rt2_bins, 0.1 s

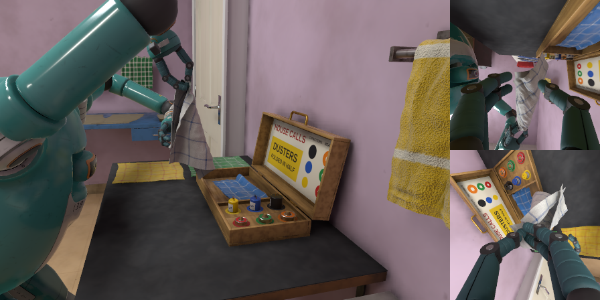R 424 47 371, 49 5 -87, -82 35 -45, 0, tips 0 -7 147, 12 4 147, -12 6 148. L 417 237 167, -1 -94 -35, 100 0 -1, 42, tips 0 30 145, 12 -29 147, -12 -29 146. Base. Camera 313 -822 413, 25 94 -25, 97 -25 2

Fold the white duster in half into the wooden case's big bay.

0 128 127 128 137 131 119 255 128 128 128 128 128 128 128 128 128 128 128 128 128 128 128 170 128 128 128 128 128 128 128 128 128 128 128 128
